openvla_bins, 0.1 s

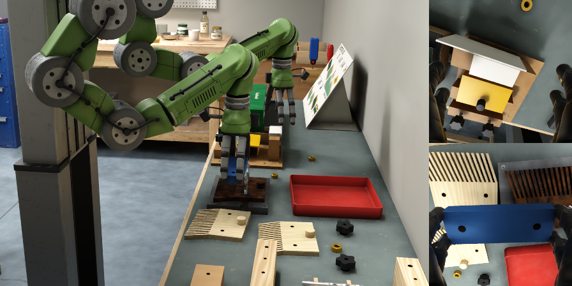R 52 55 1364, -1 94 33, 17 -33 93, 124, tips 18 -72 146, 18 68 147, -18 69 147, -18 -71 146. L 204 -90 1752, -1 95 32, 20 32 -93, 126, tips 18 74 147, 18 -74 147, -18 -74 147, -18 74 147. Base. Camera 620, 1 -95 -32

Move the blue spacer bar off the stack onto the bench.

122 135 112 127 130 128 220 128 128 128 128 128 128 128 128 128 128 128 128 128 128 128 128 128 128 255 128 128 128 128 128 128 128 128 128 128 128 128 128 128 128
